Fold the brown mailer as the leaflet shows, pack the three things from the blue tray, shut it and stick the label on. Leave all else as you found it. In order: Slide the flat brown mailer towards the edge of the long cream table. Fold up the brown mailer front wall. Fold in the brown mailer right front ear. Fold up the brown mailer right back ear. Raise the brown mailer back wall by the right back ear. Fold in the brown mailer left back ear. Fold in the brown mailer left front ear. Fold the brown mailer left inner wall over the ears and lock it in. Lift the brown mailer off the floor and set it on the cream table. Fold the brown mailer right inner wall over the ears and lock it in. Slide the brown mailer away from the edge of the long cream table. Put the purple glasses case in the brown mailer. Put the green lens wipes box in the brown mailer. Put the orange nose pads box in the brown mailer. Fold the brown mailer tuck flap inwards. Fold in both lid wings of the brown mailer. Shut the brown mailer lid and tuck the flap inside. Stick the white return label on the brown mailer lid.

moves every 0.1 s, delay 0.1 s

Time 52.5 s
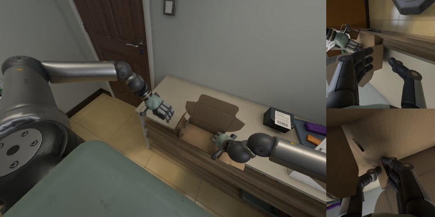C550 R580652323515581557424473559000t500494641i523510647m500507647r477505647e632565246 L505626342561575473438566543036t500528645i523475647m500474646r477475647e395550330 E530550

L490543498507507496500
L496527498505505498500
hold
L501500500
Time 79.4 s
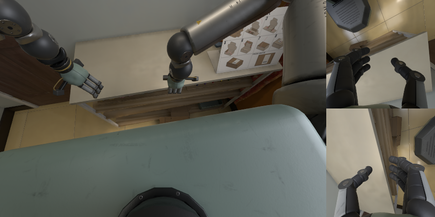C568 R516632339499594535502535406039t500471645i523528647m500528647r477528647e575526337 L421614320500600500406500534050t500535645i523466647m500467647r477467646e370520272 E490569

hold
hold
B497500500
B487500500
B474500501
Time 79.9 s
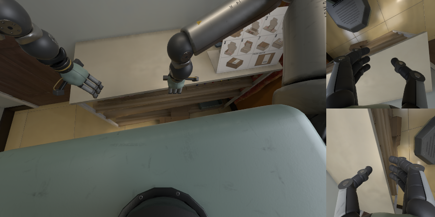C568 R516632339499594534502534406039t500471645i523528647m500528647r477528647e575526336 L420614320500600500406500534050t500535645i523466647m500467647r477467646e370520271 E490569

L501497495 B460500501
B450500501
B442500500
R501499499500500500500 B439500501
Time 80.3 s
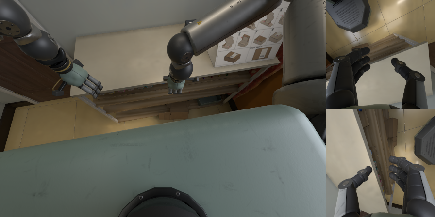C569 R516632338499594534502534406039t500471645i523528647m500528647r477528647e575526335 L421614319500600500406500534050t500535645i523466647m500467647r477467646e370520270 E490569

B438500501
R500500501 B442500501
B447500500
B457500501
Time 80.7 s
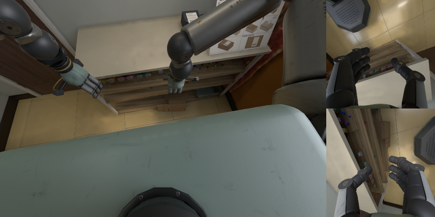C568 R516632339499594534502534406039t500471645i523528647m500528647r477528647e575526337 L420614320500600500406500534050t500535645i523466647m500467647r477467646e370520272 E490569

B469500501
B482500500
hold
hold
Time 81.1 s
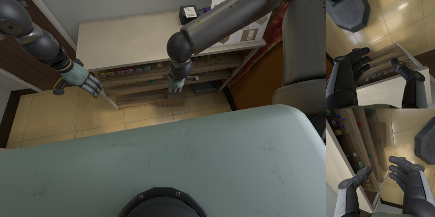C568 R516632340499594535502535406039t500471645i523528647m500528647r477528647e575526339 L420614321500600501406500534050t500535645i523466647m500467647r477467646e370520274 E490569

hold
hold
hold
hold
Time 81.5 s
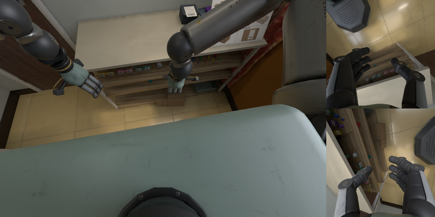C568 R516632339499594534502534406039t500471645i523528647m500528647r477528647e575526336 L420614320500600500406500534050t500535645i523466647m500467647r477467646e370520271 E490569

hold
hold
R501500500
L501499499
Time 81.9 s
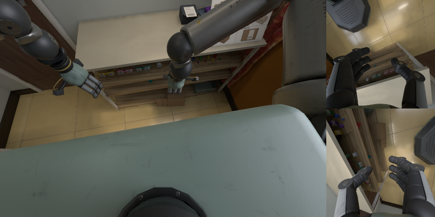C568 R516632339499594534502534406039t500471645i523528647m500528647r477528647e575526337 L420614320500600500406500534050t500535645i523466647m500467647r477467646e370520272 E490569

L501499498
R500501499 L501501499
R500505499e500507500 L501505499e501506502
R501509499e501511500 L501509499e501510501
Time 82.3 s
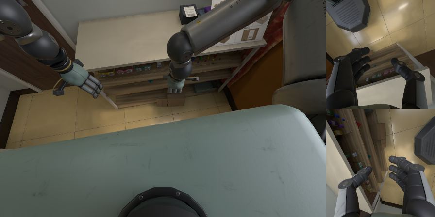C568 R516632339499594534502534406039t500471645i523528647m500528647r477528647e575526337 L420614320500600500406500534050t500535645i523466647m500467647r477467646e370520272 E490569

R501512499e501513500 L501512499e501514501
R501514500e501515500 L501513500e501515501
R501517499e501519500 L500516499e501518501
R501520499e501522500 L500520499e501521501
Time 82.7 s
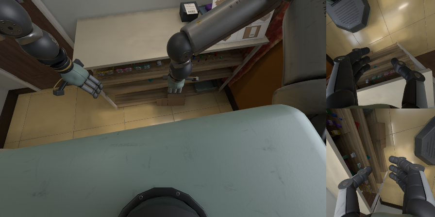C568 R516632339499594534502534406039t500471645i523528647m500528647r477528647e575526337 L420614320500600500406500534050t500535645i523466647m500467647r477467646e370520272 E490569

R500523499e500524501 L501523499e501524502
R500526499e499526501 L501525500e501524503
R501526499e500526501 L501525499e501524503
R501522499e501523500 L501522499e500523502
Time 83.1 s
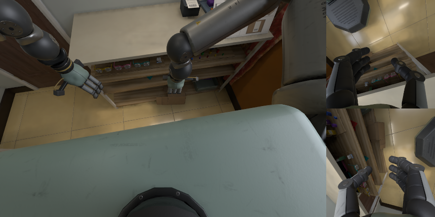C568 R516633339499594534502534406039t500471645i523528647m500528647r477528647e574527337 L420615320500600500406500534050t500535645i523466647m500467647r477467646e370520272 E490569

R501520499e501522500 L501520499e500522501
R501520499e501522500 L501520499e501521501
R501520499e501522500 L501520499e501521501
R501520499e501521500 L501520499e501522501
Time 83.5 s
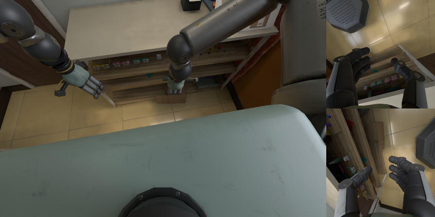C568 R516633339499594534502534406039t500471645i523528647m500528647r477528647e574528337 L420615320500600500406500534050t500535645i523466647m500467647r477467646e370521272 E490569

R501523499e500523500 L500522499e500523502
R501520499e500521500 L500520499e501520502
R500517500e501519500 L501517500e501519501
R500519500e501521500 L501519499e501521501
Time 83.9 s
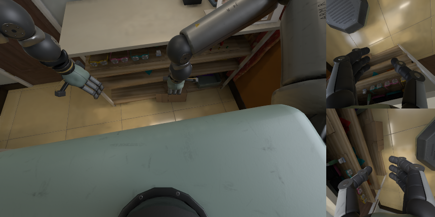C568 R516634339499594534502534406039t500471645i523528647m500528647r477528647e574528337 L420616320500600500406500534050t500535645i523466647m500467647r477467646e370521272 E490569

R501522499e500523500 L501521499e501522502
R501522499e500523500 L501521499e501522502
R501519499e501521500 L501519500e501521501
R501520499e501522500 L500521499e500522501
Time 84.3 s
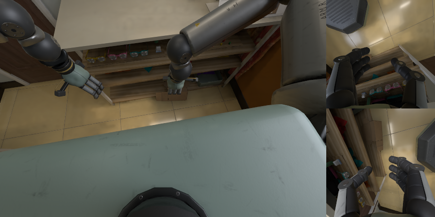C568 R516634339499594534502534406039t500471645i523528647m500528647r477528647e574527337 L420615320500600500406500534050t500535645i523466647m500467647r477467646e370521272 E490569

R500520499e500521500 L500520499e500521501
R500520499e500521500 L501519499e501521501
R501521499e501523500 L501521499e501522502
R501520500e501522500 L501520500e501521502
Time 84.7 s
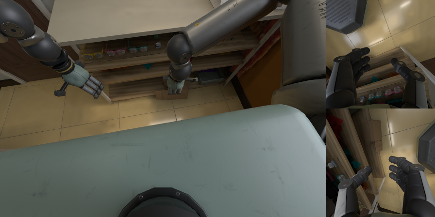C568 R516633339499594534502534406039t500471645i523528647m500528647r477528647e574527337 L420615320500600500406500534050t500535645i523466647m500467647r477467646e370521272 E490569

R501520500e501521500 L501519500e501521501
R500520499e500522500 L501520499e501522501
R500521499e500523500 L500521499e500522501
R500520499e500521500 L500520499e500521501
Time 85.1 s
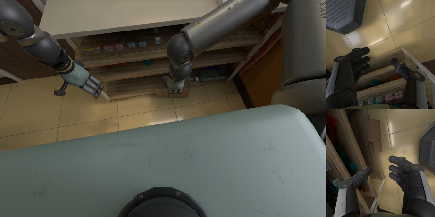C568 R516633339499594534502534406039t500471645i523528647m500528647r477528647e574527337 L420615320500600500406500534050t500535645i523466647m500467647r477467646e370521272 E490569

R501520499e501521500 L501520499e501520501
R501522499e501523500 L501522499e501522502
R501522500e501524500 L501522500e500523502
R500518500e501520500 L500518500e500520501
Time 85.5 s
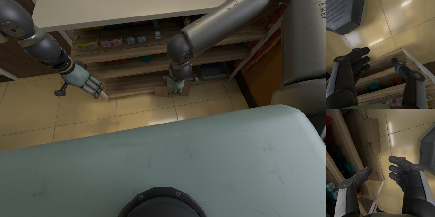C568 R516634339499594534502534406039t500471645i523528647m500528647r477528647e574527337 L420616320500600500406500534050t500535645i523466647m500467647r477467646e370521272 E490569

R500518499e500519500 L500517499e500519501
R501518499e500519500 L501517499e501519501
R501520499e501521500 L501519499e501520501
R501521500e501522500 L501521499e501522501
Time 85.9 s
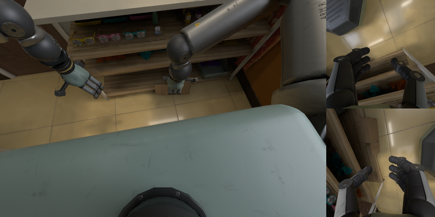C568 R516634339499594534502534406039t500471645i523528647m500528647r477528647e574528337 L420615320500600500406500534050t500535645i523466647m500467647r477467646e370521272 E490569

R500520500e500522500 L500520500e500522501
R500520499e500521500 L500520500e500521501
R500520499e500522500 L501520499e501521501
R501519499e501521500 L501519499e501521501
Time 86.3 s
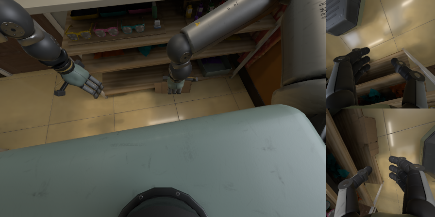C568 R516633339499594534502534406039t500471645i523528647m500528647r477528647e574527337 L420615320500600500406500534050t500535645i523466647m500467647r477467646e370521272 E490569

R501517499e501519499 L500516500e501519500
R500514500e501516499 L500513500e501517500
R500510500e501513500 L501510499e500513501
R501507500e501509500 L501507499e500509501
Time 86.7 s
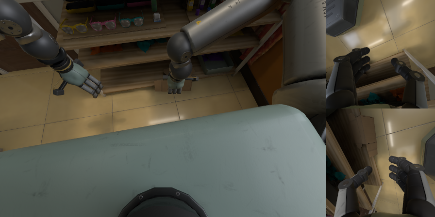C568 R516632339499594534502534406039t500471645i523528647m500528647r477528647e575526337 L420614320500600500406500534050t500535645i523466647m500467647r477467646e370520272 E490569

R500505499 L500505499
R500502499
hold
hold
